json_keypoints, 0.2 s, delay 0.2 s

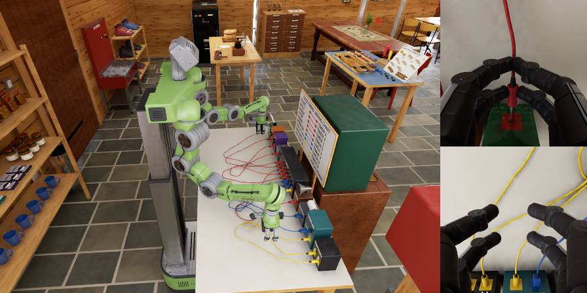R 400 -412 898, 0 0 -100, 0 100 0, 31, tips 18 -23 147, 18 23 146, -18 23 147, -18 -24 147. L 523 528 846, -3 0 -100, -2 100 0, 0, tips 18 4 147, 18 -5 148, -18 -12 145, -18 11 145. Base. Camera 170 -1158 1918, 2 82 -57, 100 -5 -3
{"right": {"points": [400.0, -411.7, 1018.2, 400.4, -437.6, 898.3, 400.3, -387.0, 898.1], "thumb": [18.4, -23.3, 146.5], "index": [18.4, 23.3, 146.5], "middle": [-18.4, 23.4, 146.6], "ring": [-18.4, -23.6, 146.6]}, "left": {"points": [526.4, 527.9, 965.6, 522.6, 537.8, 845.7, 523.0, 517.8, 845.7], "thumb": [18.5, 3.6, 146.7], "index": [18.4, -5.4, 147.7], "middle": [-18.4, -11.5, 145.0], "ring": [-18.4, 10.6, 145.1]}, "base": [0.0, 0.0, 0.000]}

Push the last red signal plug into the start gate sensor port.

{"right": {"points": [399.8, -411.9, 1018.2, 400.3, -437.5, 898.3, 400.2, -387.1, 898.1], "thumb": [18.4, -23.5, 146.6], "index": [18.4, 22.9, 146.4], "middle": [-18.4, 23.5, 146.5], "ring": [-18.4, -23.2, 146.5]}, "left": {"points": [533.6, 527.3, 967.8, 530.0, 537.3, 847.9, 530.3, 517.3, 847.9], "thumb": [18.4, -31.3, 120.4], "index": [18.4, 43.5, 103.9], "middle": [-18.4, 33.2, 111.6], "ring": [-18.4, -34.1, 110.6]}}
